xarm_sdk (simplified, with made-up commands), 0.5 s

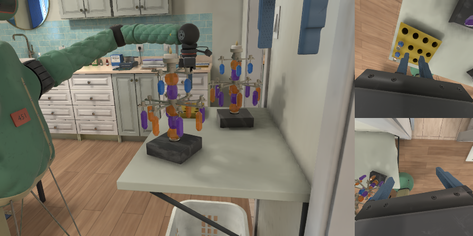R 731 -446 326, 0 0 -100, 0 -100 0, 110. L 700 292 121, -1 -1 -100, -9 -100 1, 26. Base. Camera 552 -799 345, 8 94 -32, 99 -9 -4
right.set_servo_cartesian([730.7, -446.3, 325.9, -179.9, 0.1, 0.0])
right.set_gripper_position(850)
left.set_servo_cartesian([700.0, 292.5, 121.2, 179.6, 0.3, -5.1])
left.set_gripper_position(201)
base.move(0.0, 0.0, 0.0)

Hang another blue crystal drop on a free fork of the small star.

right.set_servo_cartesian([730.8, -445.6, 326.1, -179.9, 0.1, 0.1])
left.set_servo_cartesian([703.0, 341.8, 101.4, 180.3, 0.2, -5.1])
